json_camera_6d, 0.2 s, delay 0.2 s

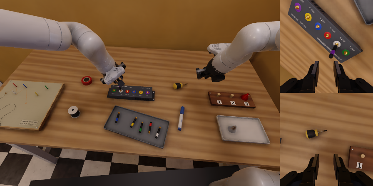R 296 -80 665, -3 19 98, 100 -6 5, 27. L -111 -73 719, 16 27 95, -78 63 -4, 28. Camera 670, 0 -61 -79
{"right": {"position": [0.296, -0.080, 0.665], "rotation": [-0.069, -0.979, 0.192, 0.997, -0.061, 0.046], "gripper": 0.027}, "left": {"position": [-0.111, -0.073, 0.719], "rotation": [0.605, 0.734, -0.308, -0.779, 0.625, -0.043], "gripper": 0.028}}

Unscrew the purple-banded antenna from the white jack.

{"right": {"position": [0.296, -0.080, 0.665], "rotation": [-0.069, -0.979, 0.192, 0.997, -0.061, 0.046], "gripper": 0.027}, "left": {"position": [-0.110, -0.072, 0.729], "rotation": [0.474, 0.780, -0.409, -0.874, 0.472, -0.114], "gripper": 0.028}}
